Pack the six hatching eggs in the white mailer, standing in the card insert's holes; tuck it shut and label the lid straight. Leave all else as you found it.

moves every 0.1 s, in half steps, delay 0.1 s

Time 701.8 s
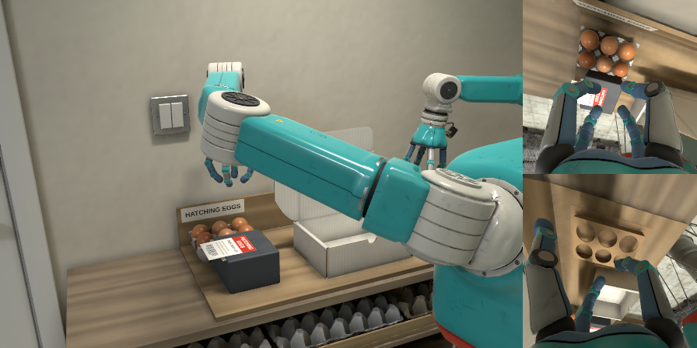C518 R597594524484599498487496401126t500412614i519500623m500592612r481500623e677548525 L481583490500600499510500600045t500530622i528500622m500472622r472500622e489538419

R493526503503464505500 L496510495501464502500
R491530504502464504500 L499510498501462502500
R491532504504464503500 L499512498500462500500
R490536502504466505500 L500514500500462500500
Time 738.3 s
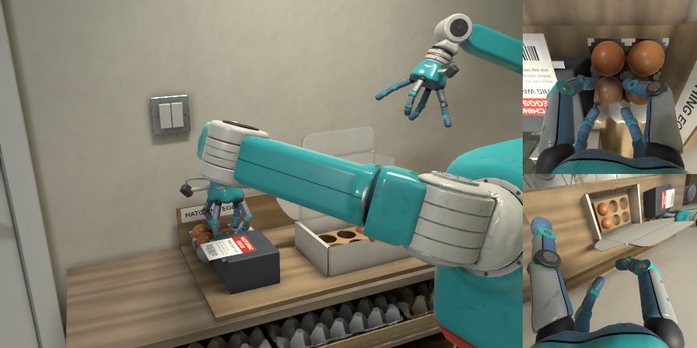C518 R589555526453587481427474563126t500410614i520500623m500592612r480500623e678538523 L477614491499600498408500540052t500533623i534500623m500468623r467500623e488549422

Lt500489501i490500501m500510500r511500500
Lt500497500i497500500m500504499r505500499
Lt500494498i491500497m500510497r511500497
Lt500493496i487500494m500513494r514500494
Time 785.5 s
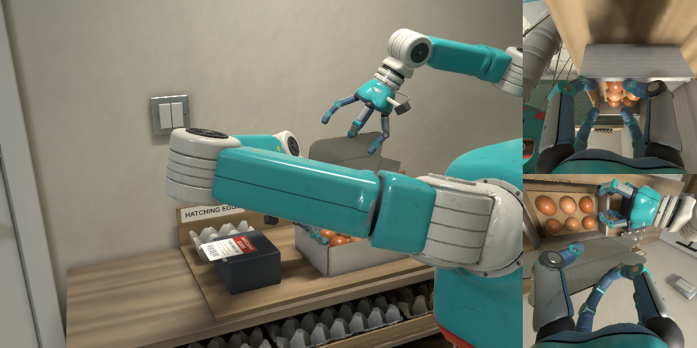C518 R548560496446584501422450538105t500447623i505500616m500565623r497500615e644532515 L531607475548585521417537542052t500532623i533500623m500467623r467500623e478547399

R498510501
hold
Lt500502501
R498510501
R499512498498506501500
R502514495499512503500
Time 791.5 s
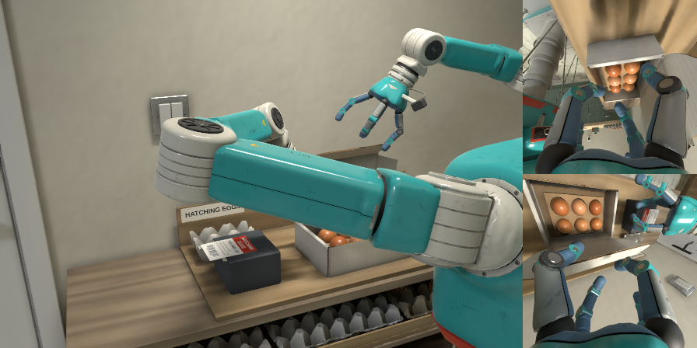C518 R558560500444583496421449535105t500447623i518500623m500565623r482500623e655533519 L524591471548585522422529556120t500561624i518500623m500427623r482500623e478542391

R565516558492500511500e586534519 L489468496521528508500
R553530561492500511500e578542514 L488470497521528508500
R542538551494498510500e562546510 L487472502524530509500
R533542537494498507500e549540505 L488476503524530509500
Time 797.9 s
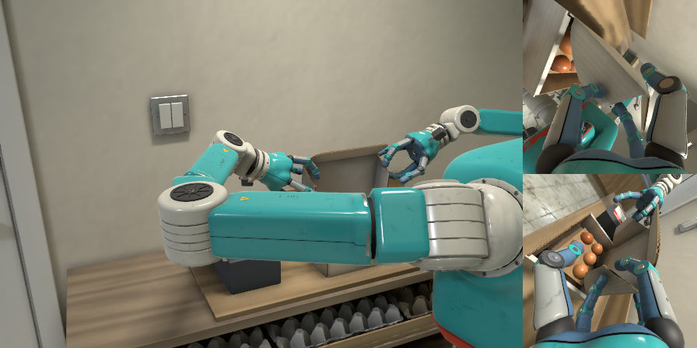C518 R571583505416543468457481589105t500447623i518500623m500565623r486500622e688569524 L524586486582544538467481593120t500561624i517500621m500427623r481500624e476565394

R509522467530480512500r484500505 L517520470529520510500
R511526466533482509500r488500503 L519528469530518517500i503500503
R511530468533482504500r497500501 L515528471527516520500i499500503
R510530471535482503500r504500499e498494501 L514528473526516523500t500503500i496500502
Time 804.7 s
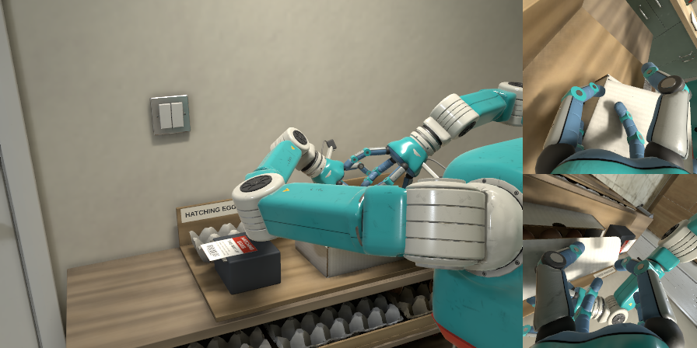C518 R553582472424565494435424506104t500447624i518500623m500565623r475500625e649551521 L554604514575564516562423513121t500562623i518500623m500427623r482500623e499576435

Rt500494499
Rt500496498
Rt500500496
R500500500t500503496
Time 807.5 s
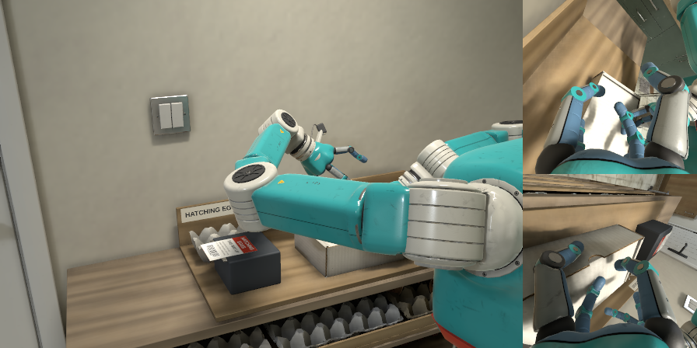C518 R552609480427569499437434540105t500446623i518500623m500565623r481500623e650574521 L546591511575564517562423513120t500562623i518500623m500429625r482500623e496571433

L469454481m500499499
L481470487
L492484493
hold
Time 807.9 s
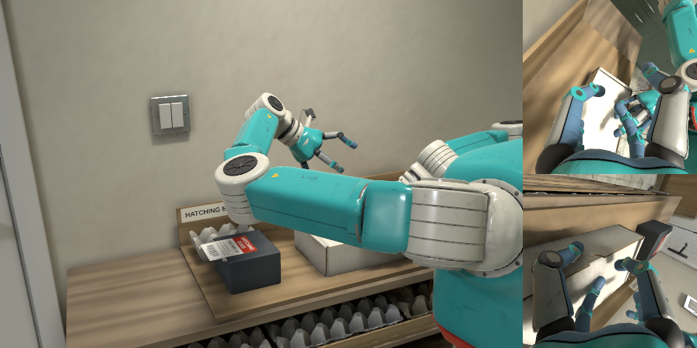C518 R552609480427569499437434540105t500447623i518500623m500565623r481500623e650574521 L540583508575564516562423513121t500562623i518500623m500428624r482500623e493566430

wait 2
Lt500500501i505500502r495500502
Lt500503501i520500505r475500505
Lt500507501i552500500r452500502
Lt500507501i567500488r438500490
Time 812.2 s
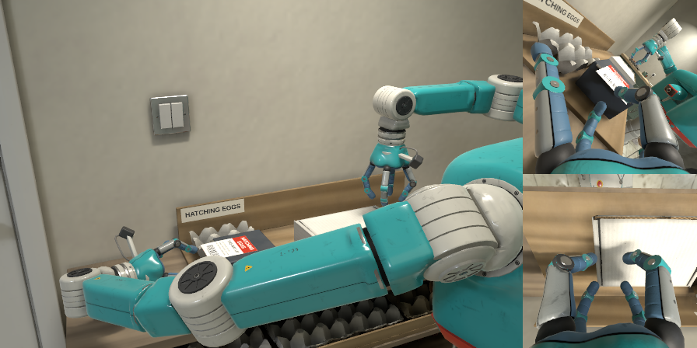C518 R570597499499600502408498539051t500468623i533500623m500532623r467500623e640547517 L462613456578507562505400504021t500517623i590500614m500483623r405500610e480591387

R501496497
hold
hold
L502496499
L514494507500498500500
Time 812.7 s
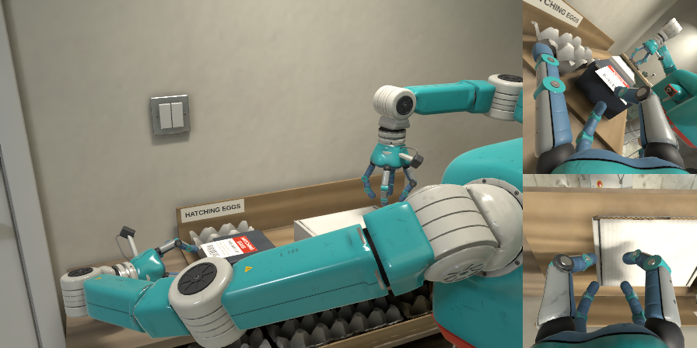C518 R570597499499600502408498539051t500468623i533500623m500532623r467500623e640546517 L462613456579507562505400504021t500517623i590500614m500483623r405500610e480591387

L527494514
L529494515
L525496515
L515496508
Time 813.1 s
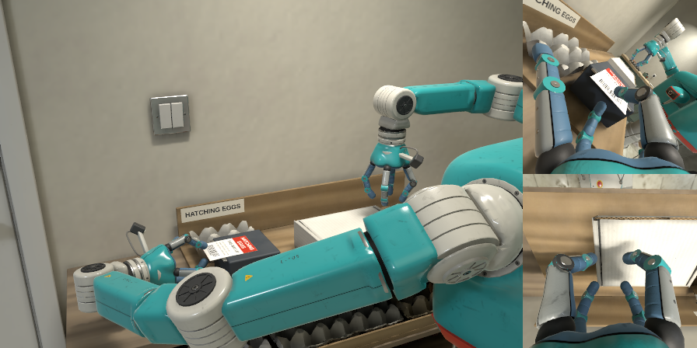C518 R570597499499600502408498539051t500468623i533500623m500532623r467500623e640546517 L467612459578507562505400504021t500517623i590500614m500483623r405500610e480593382

L505496502
L502496499
hold
hold
hold
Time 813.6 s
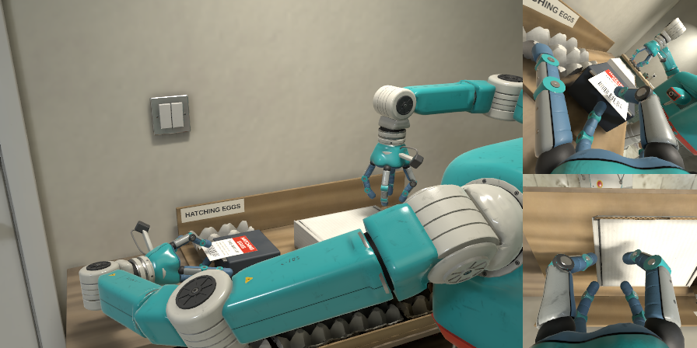C518 R570597499499600502408498539051t500468623i533500623m500532623r467500623e640546517 L469612460578507562505400504021t500517623i590500614m500483623r405500610e481593381

Lt500495500i506500495m500505500
hold
Lm500506500
Lt500495500i503500497m500506500
Lm500506499
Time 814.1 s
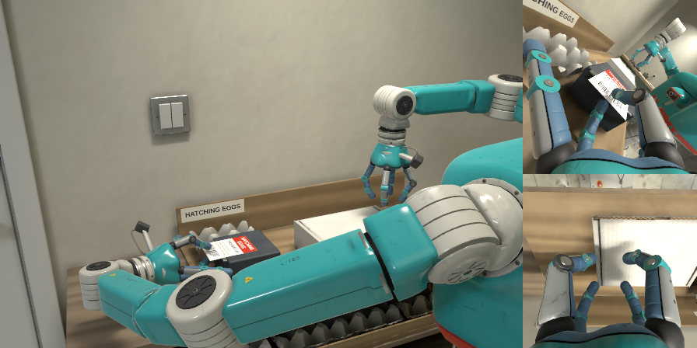C518 R570597499499600502408498539051t500468623i533500623m500532623r467500623e640546517 L468612460578507562505400504011t500512623i595500610m500488624r405500610e481593381

Lt500495500m500506499
Lt500495500m500506500
Lt500495500m500505500
L502492499m500502500
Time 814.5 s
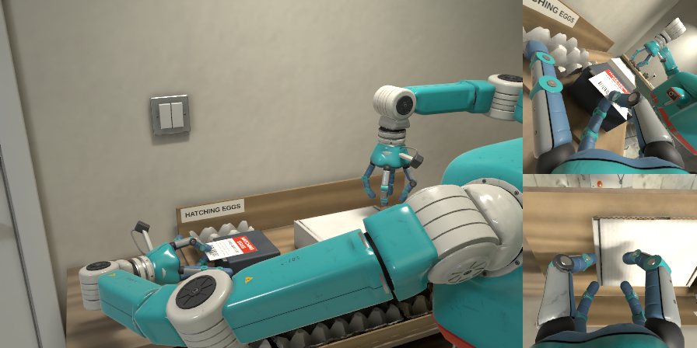C518 R570597499499600502408498539051t500468623i533500623m500532623r467500623e640546517 L468612460578507562505400504000t500507623i593500611m500494624r405500610e481593381

L502484499t500495497i502500498m500508495r499500499
L502470499t500490493i499500500m500515490r502500502
L501456497t500487491i497500502m500520485r505500504
L504444498t500489492i496500503r506500505
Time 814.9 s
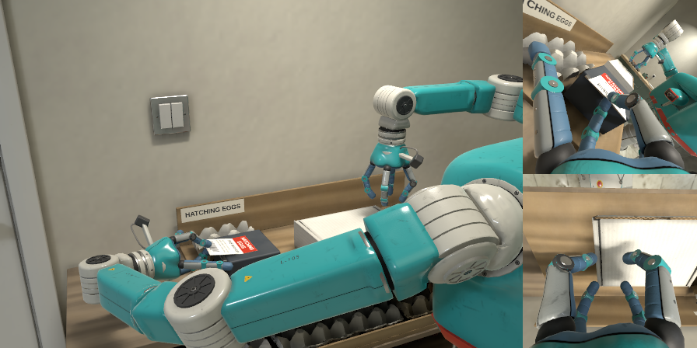C518 R570597499499600502408498539051t500468623i533500623m500532623r467500623e640546517 L469608460578507562505400504000t500505623i591500613m500496623r407500611e480592380

L512440501t500488492i497500502m500519487r506500505
L532448511i498500501r505500504
L558466524500498500500m500518488
L575484531t500488493i501500499r503500502
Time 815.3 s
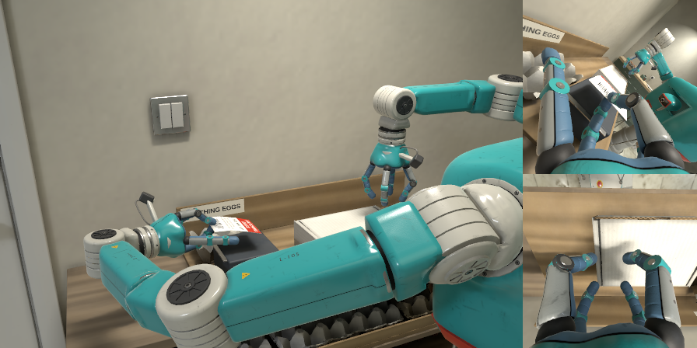C518 R570597499499600502408498539051t500468623i533500623m500532623r467500623e640546517 L474597462578507562506400504000t500505622i583500619m500496622r413500616e479588375

L582492532e502504481
L584498533
L583500531
L583500529
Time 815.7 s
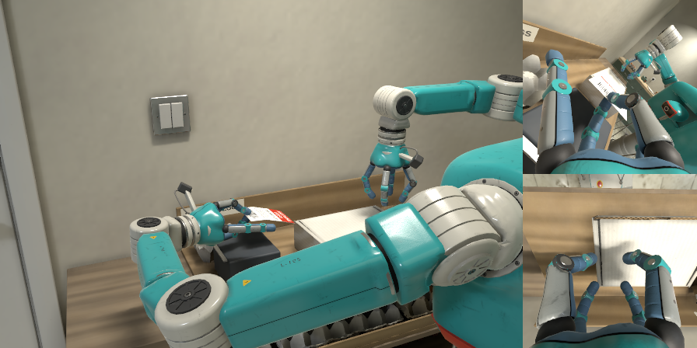C518 R570597499499600502408498539051t500468623i533500623m500532623r467500623e640547517 L489596469578507563505400504000t500505622i581500620m500496623r417500619e479589371

L583502529
L583502529
L584500529
L584502529
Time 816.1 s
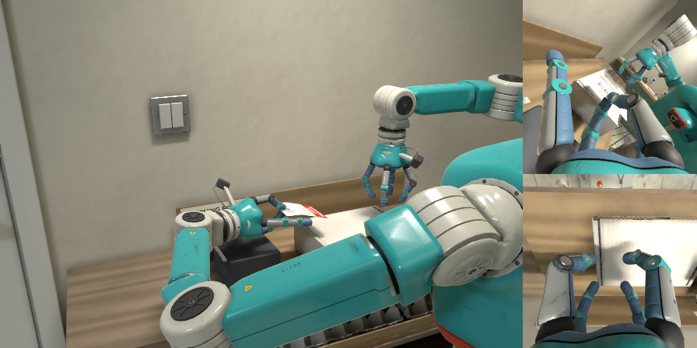C518 R570597499499600502408498539051t500468623i533500623m500532623r467500623e640546517 L510597477578507563505400504000t500505622i581500620m500496623r417500619e480592372

L584502529
L582500528e502506528
L580500524
L568500521
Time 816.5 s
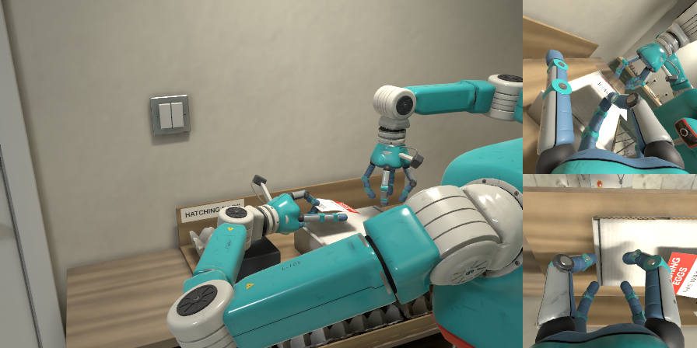C518 R570597499499600502408498539051t500468623i533500623m500532623r467500623e640546517 L528598484578507563505400504000t500505622i581500620m500496623r417500619e481595378

L549498514
L528498507
L512498501
hold
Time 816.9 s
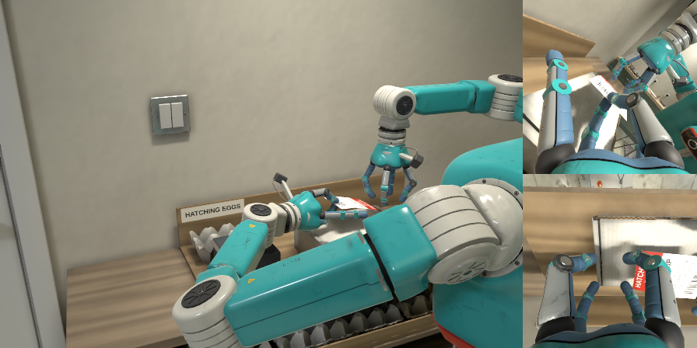C518 R570597499499600502408498539051t500468623i533500623m500532623r467500623e640546517 L537598487577507563505400504000t500505622i581500620m500496623r417500619e482596383

hold
L500498500
hold
hold
R495498498 L504506498495498504500
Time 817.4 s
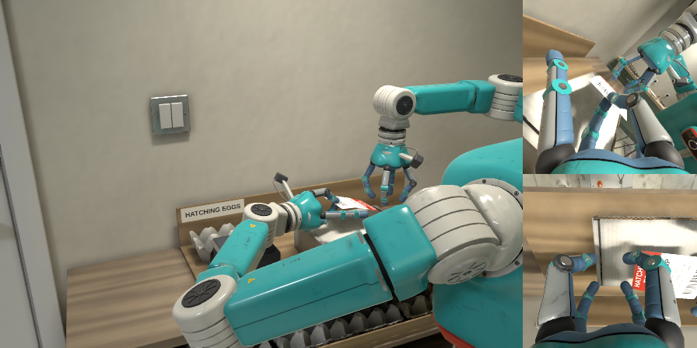C518 R570597499499600502408498539051t500468623i533500623m500532623r467500623e640546517 L537598487577507563505400504000t500505622i581500620m500496623r417500619e482596383

R488500499 L506514499491498509500
R483502497 L505514502487500515500
R479504497500498500500 L505514502484500518500
R474508497 L504512500481500525500
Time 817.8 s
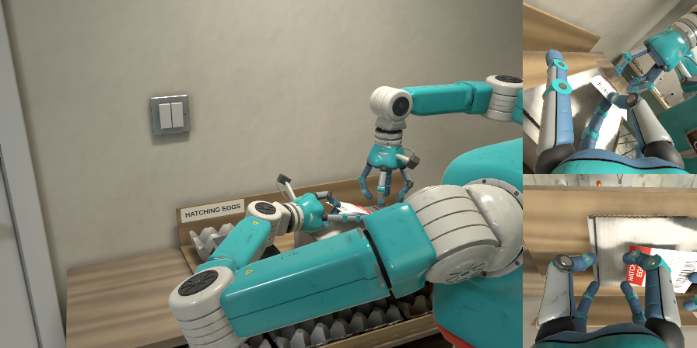C518 R568597499499600501408498539051t500468623i533500623m500532623r467500623e638547516 L538601487577513563510401509000t500505622i581500620m500496623r417500619e480591384

R469510495 L504510500480500527500
R470512492 L503506501479500526500
R473512491502500499500 L502506499479500526500
R478510491 L502504499481500525500
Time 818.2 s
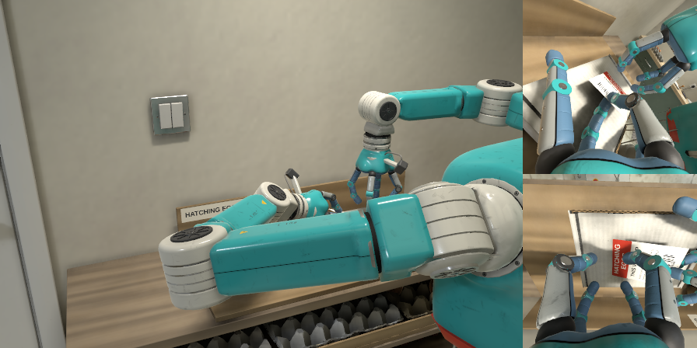C518 R561600498499600501408498539051t500468623i533500623m500532623r467500623e632549513 L538605488571538559529408525000t500505622i581500620m500496623r417500619e476576389

R483508492500500500500 L502504499483500521500
R488506494 L502502499487500515500
R494504496 L501498497494500510500
L501498497
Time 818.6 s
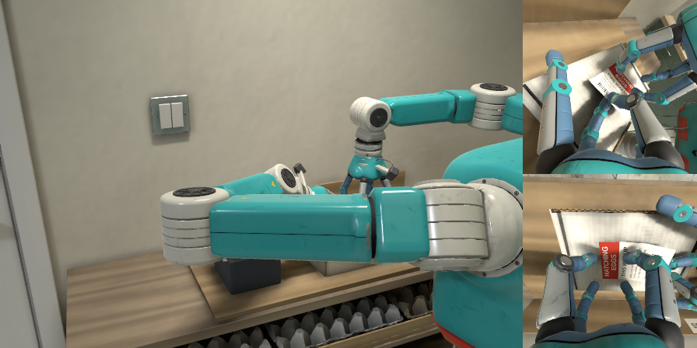C518 R557602496499600502408499539051t500468623i533500623m500532623r467500623e628550510 L538606488564556553542417536000t500505622i581500620m500496623r417500619e476565394

R498498496 L502498499498500501500
hold
L502498499
hold
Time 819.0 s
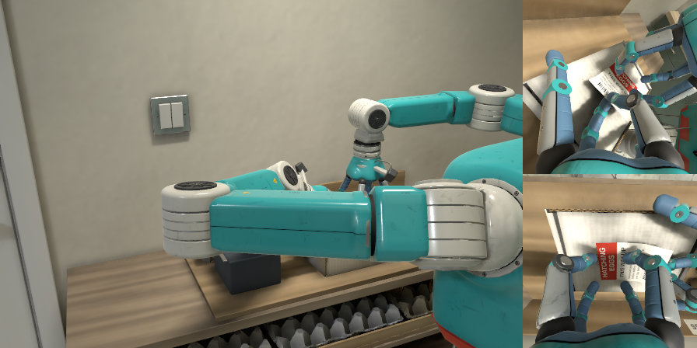C518 R556603496499600502408499539051t500468623i533500623m500532623r467500623e627551510 L538607488563558552544418537000t500505622i581500620m500496623r417500619e476564395

hold
R496508497
R489520496
R489522496
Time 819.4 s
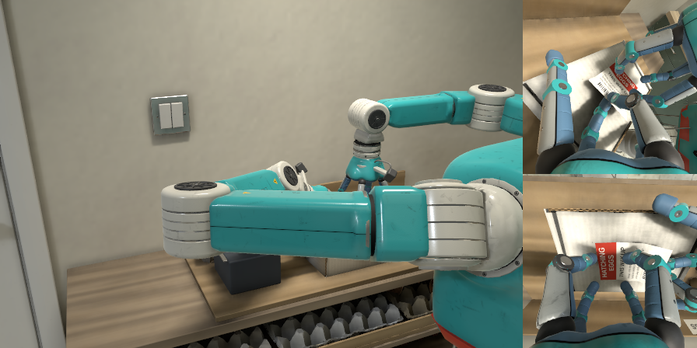C518 R555604496499600502408499539051t500468623i533500623m500532623r467500623e627551510 L538607488563558552544418537000t500505622i581500620m500496623r417500619e476564395

R495518498
R499516498
R501514497
R504512498
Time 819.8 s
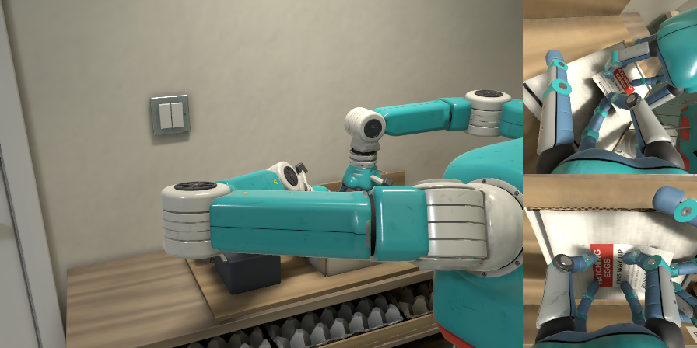C518 R554608496499600501408499539051t500468623i532500623m500532623r467500623e625554509 L539607488563558552544418537000t500505622i581500620m500496623r417500619e476564395

R504508498
Lm500520486
Rm500501501
Lt500491494i503500498m500515490
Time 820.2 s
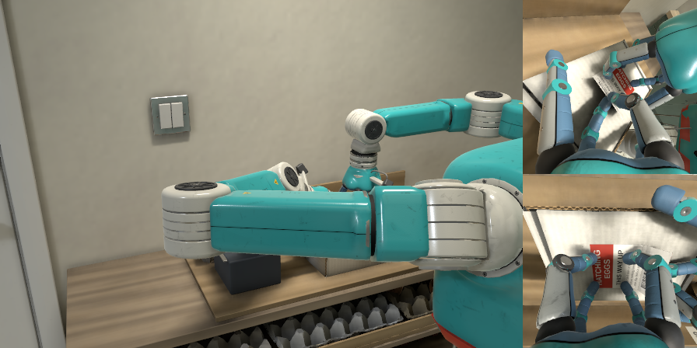C518 R554609496498600502408498539051t500468623i532500623m500532623r467500623e625554509 L539607488563558552544418537000t500505623i581500620m500496623r417500619e476564395

Lt500497498i501500499m500505497r499500500
Lt500501500i501500500m500499500
Ri501500501 Lt500502500i501500500m500498500
Lt500504500m500498499
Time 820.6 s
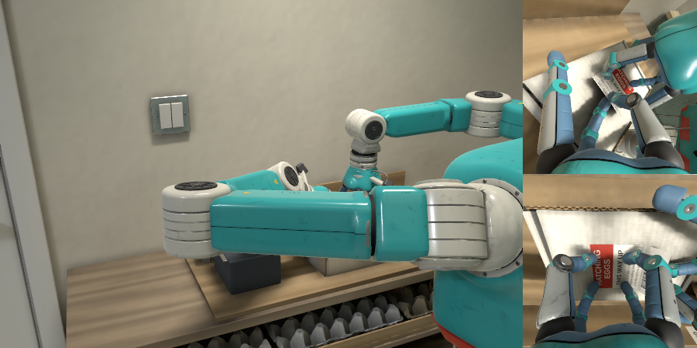C518 R554609496498600502408498539051t500468623i533500623m500532623r468500623e625554509 L539607488563558552544418537000t500505623i580500621m500493624r417500619e476564395

Rr499500501 Lt500505500m500498499r501500501
Lt500509500i506500496m500492498r494500496
Li511500493m500491498r492500494
Rm500502501 Lt500506501i509500494m500492498r494500496
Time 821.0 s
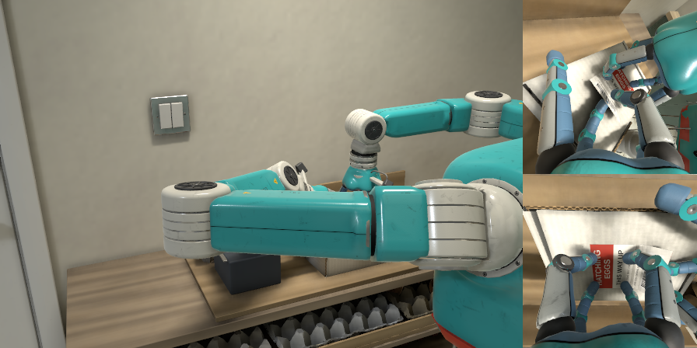C518 R554609496498600502408498539051t500468623i533500623m500532623r468500623e625554509 L538607488563557552544418537014t500513623i582500620m500486624r414500617e476564395

Li512500491r496500497
Li508500494r492500493
Rr499500501 Li506500495m500498499r494500494
Li504500497r494500495
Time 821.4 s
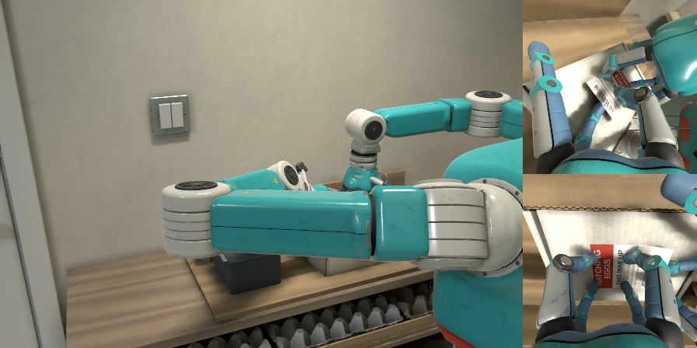C518 R554609496498600502408498538051t500468623i533500623m500532623r468500623e625554509 L539606488563557552544418537022t500517623i592500612m500481623r409500613e476564395

Lm500499500
Li502500498r498500498
L497500495m500500501r498500498
L494498492i502500498
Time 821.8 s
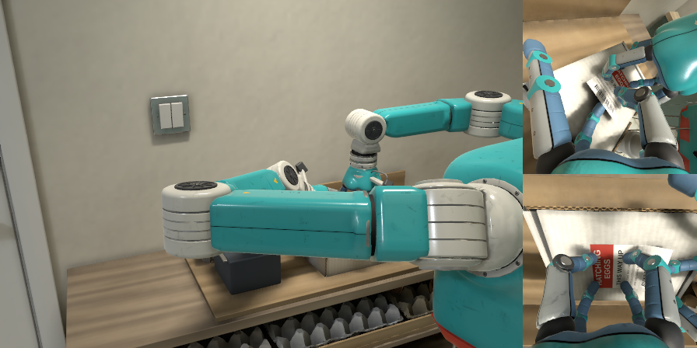C518 R554609496499600502408498538051t500468623i533500623m500532623r468500623e625554509 L539606488563557552544418537022t500517624i595500610m500482622r405500610e476564395

Rr498500501 L490498487
Rr498500502 L487496486m500501500
Ri501500500 L486496485m500502499
Rm500502501 Lm500503498
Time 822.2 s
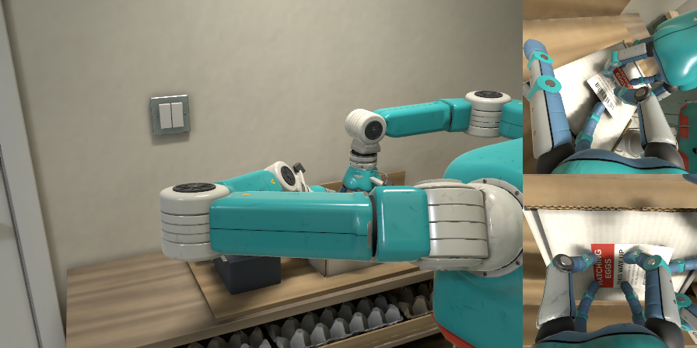C518 R554609496498600502408498538052t500468623i533500624m500533623r469500623e625554509 L537606487563557552544418537023t500517624i594500610m500480625r404500609e476564393

hold
Rr495500502
Ri499500500 L502498499
Rr494500501 L499498498m500500501
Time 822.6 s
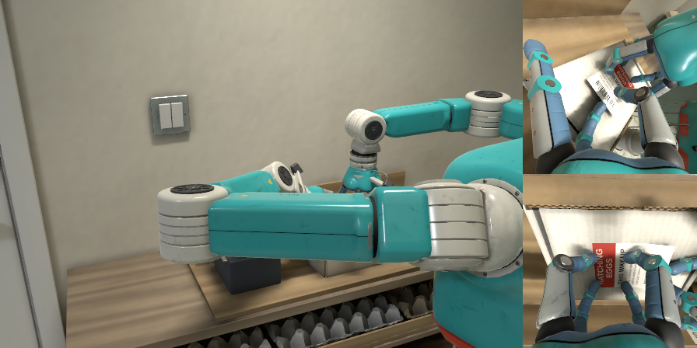C518 R554608495498600502408498538052t500468623i534500623m500533623r470500623e625554509 L536606485563558552544418537020t500517624i594500610m500483623r404500609e476564392

Rr493500501 L489496490
L474490479
Rr493500501 L462472467
R503506501r493500501e500504500 L453454461e496470444
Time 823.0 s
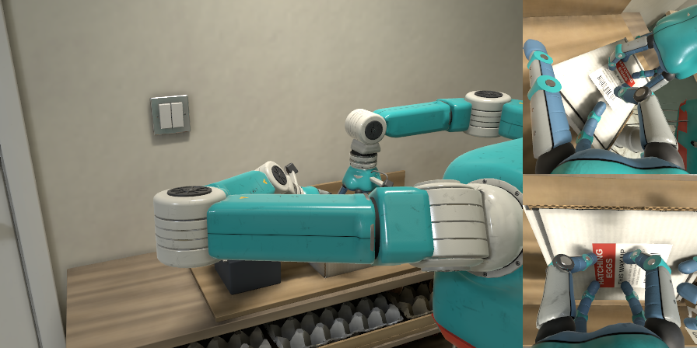C518 R554608495498600502408498538052t500468623i533500623m500533623r468500623e625554509 L532605482563558552544418537021t500517624i594500610m500483624r404500609e475563389

R503494501e500494500 L445442455
R500484500m500501500 L442434452
R483484492r499500500 L445436455
R467490482m500499499r504500499 L452438459
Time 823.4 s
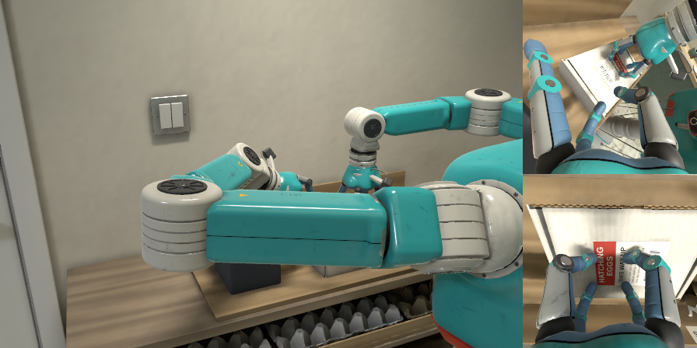C518 R553607496499600502408499539053t500468623i533500623m500534624r462500624e625553509 L520592472563558552544418537021t500517624i594500610m500483624r404500609e475557375

R476508487 L465456468
R491516495m500499500 L477472480
R500512500r502500500 L489486492
R502502499
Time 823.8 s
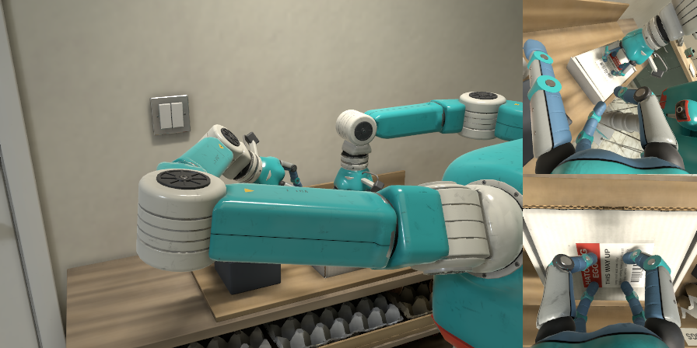C518 R549608494499600502408499539052t500468623i533500623m500533623r466500623e620554505 L513584467563558552544418537021t500517624i594500610m500483624r404500609e476551367

R502492499 L499498498
R499484498
R482484491
R467494482
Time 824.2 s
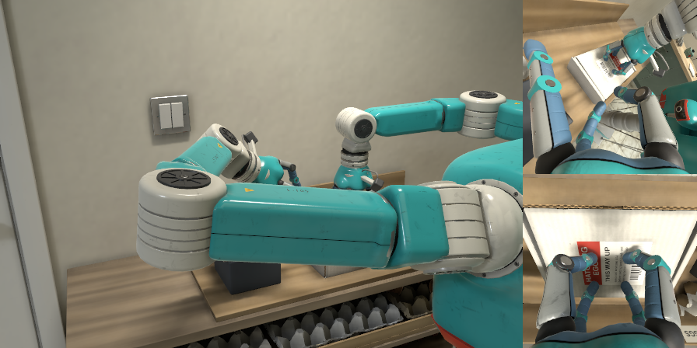C518 R548607494499600502408499539052t500468623i533500623m500533623r467500623e620553505 L513584466563558552544418537021t500517624i594500610m500483624r404500609e476551367

R473508486
R491516495
R503512501
R503502501
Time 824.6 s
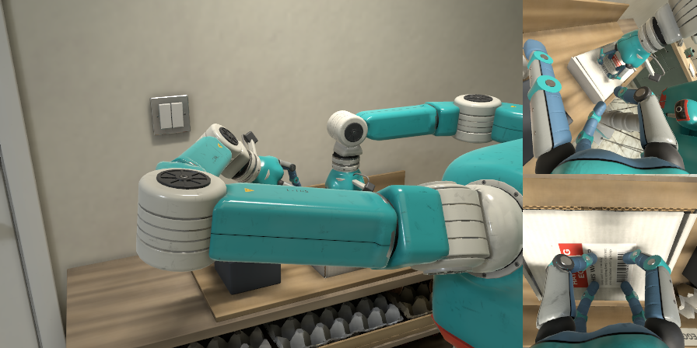C518 R544608491499600502408498539052t500468623i533500623m500533623r467500623e616555500 L513584466563558552544418537021t500517624i594500610m500483624r404500609e476551367

R503488501
R507468501
R528450507
R551444514e542464538
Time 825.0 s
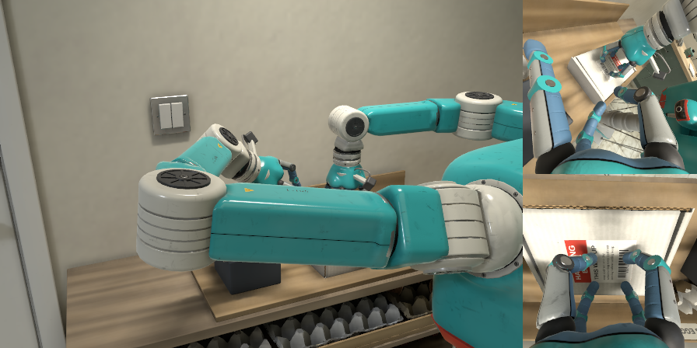C518 R545604492499600502408499538052t500468623i533500623m500533623r467500623e616553500 L512584466563558552544418537021t500517624i594500610m500483624r404500609e476551367

R570448522e561464549
R584452527e574472553
R588456527e579476549
R586456528
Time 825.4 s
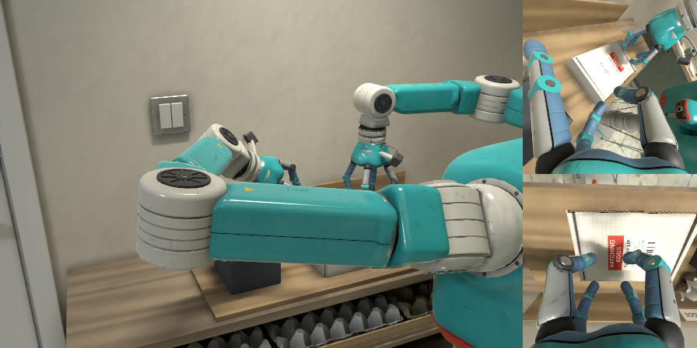C518 R561594497499600502408498539052t500468623i533500623m500533623r467500623e629546511 L512584466563558552544418537021t500517624i594500610m500483624r404500609e476551367

R580460524
R569464520
R551474514
R533482509
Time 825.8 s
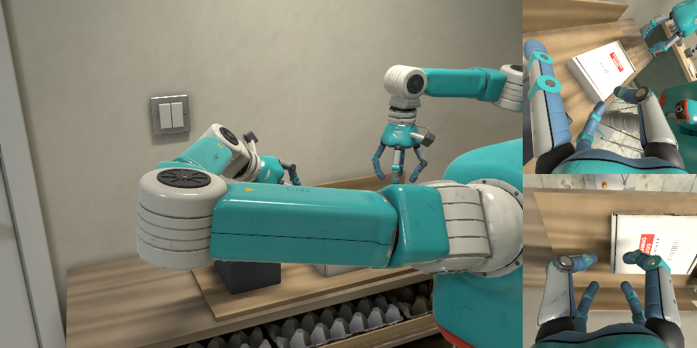C518 R577586502499600502408498539052t500468623i533500623m500533623r467500623e646542519 L513584466563558552544418537021t500517624i594500610m500483624r404500609e476551367

R515490504
R504494500
hold
hold
hold
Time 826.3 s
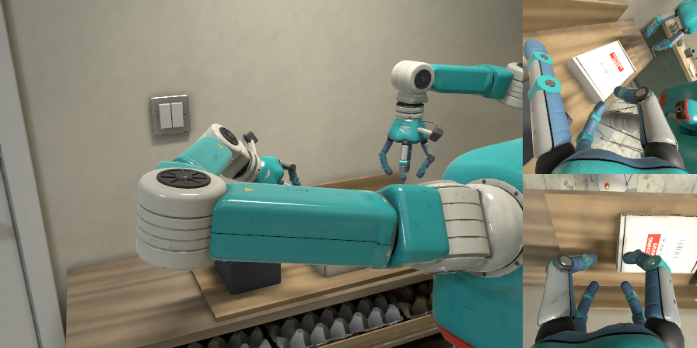C518 R580584503499600502408499539052t500468623i533500623m500533623r467500623e650541520 L513584466563558552544418537021t500517624i594500610m500483624r404500609e476551367

hold
R500498500
R500500500
hold
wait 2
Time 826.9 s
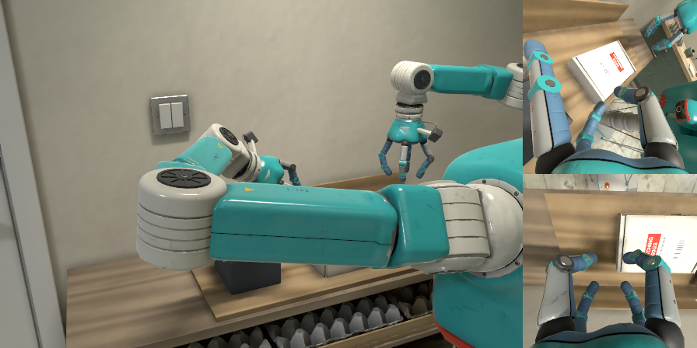C518 R580585504499600502408499539052t500468623i533500623m500533623r467500623e650541520 L513584466563558552544418537021t500517624i594500610m500483624r404500609e476551367

hold
hold
hold
hold
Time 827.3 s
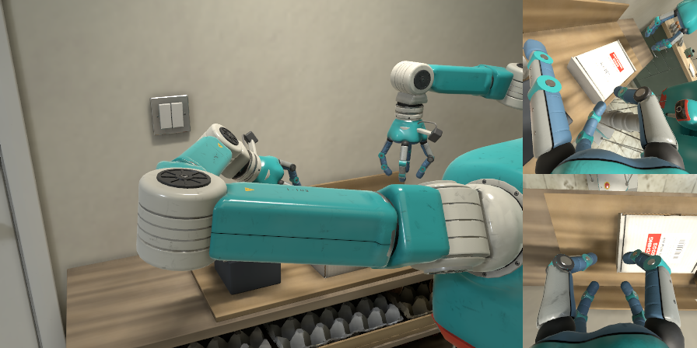C518 R580585503499600502408499539052t500468623i533500623m500533623r467500623e650541520 L513584466563558552544418537021t500517624i594500610m500483624r404500609e476551367

hold
hold
hold
hold
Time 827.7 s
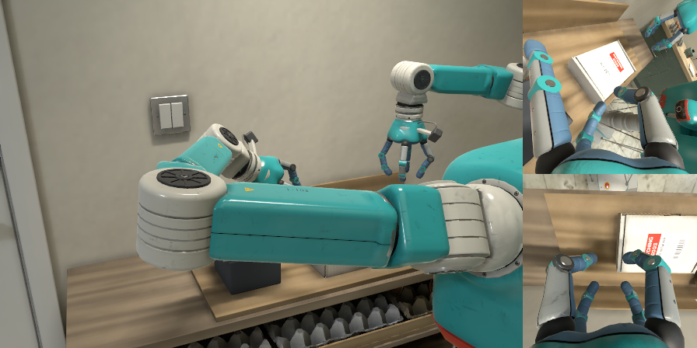C518 R580585503499600502408499539052t500468623i533500623m500533623r467500623e650541520 L513584466563558552544418537021t500517624i594500610m500483624r404500609e476551367

done
